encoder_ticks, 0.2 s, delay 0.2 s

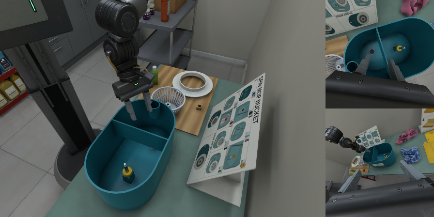R joints 73 65 -43 144 -62 0 -44, 442 -199 460, 47 69 -55, 66 -69 -30, 110. L joints 100 29 -112 110 -67 -17 -12, 560 207 241, 34 0 -94, 0 -100 0, 51. Torso joints 916. Base. Camera 931 16 705, -54 41 -74, 60 80 0
2882,2792,1562,3683,1342,2048,1549,110,3184,2383,771,3297,1287,1855,1916,51,916,0,0,2048

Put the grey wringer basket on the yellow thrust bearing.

2886,2791,1562,3684,1339,2049,1552,110,3208,2540,740,3434,1257,1820,1982,51,915,0,0,2048
